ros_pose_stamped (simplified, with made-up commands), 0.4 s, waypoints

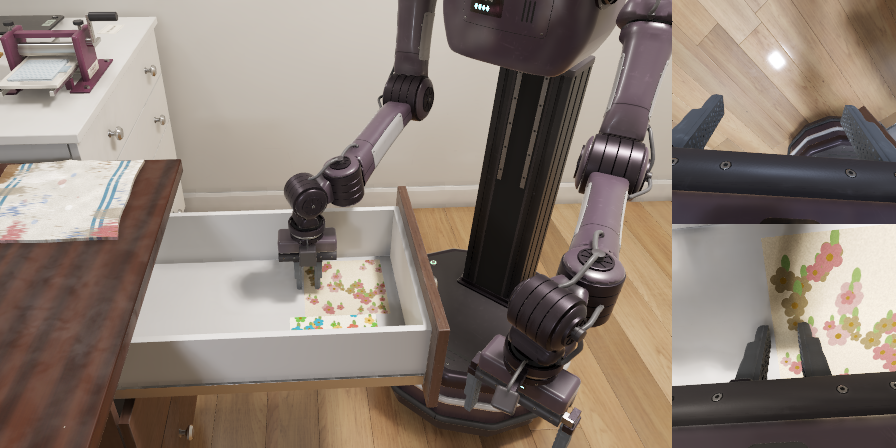R 474 -160 565, -1 0 -100, -71 71 0, 25. L 593 327 676, 0 0 -100, 0 -100 0, 110. Camera 1093 452 1331, -61 -53 -58, -66 75 1
right_pose: {position: {x: 0.4744, y: -0.1601, z: 0.5647}, orientation: {x: 0.381, y: -0.924, z: 0.001, w: 0.004}}
right_gripper: {position: 0.0250}
left_pose: {position: {x: 0.5925, y: 0.3271, z: 0.6762}, orientation: {x: -1.000, y: 0.000, z: 0.001, w: 0.000}}
left_gripper: {position: 0.1100}

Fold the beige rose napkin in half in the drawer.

right_pose: {position: {x: 0.4754, y: -0.1595, z: 0.5635}, orientation: {x: 0.381, y: -0.924, z: 0.001, w: 0.003}}
left_pose: {position: {x: 0.5925, y: 0.3271, z: 0.6760}, orientation: {x: -1.000, y: 0.000, z: 0.001, w: 0.000}}
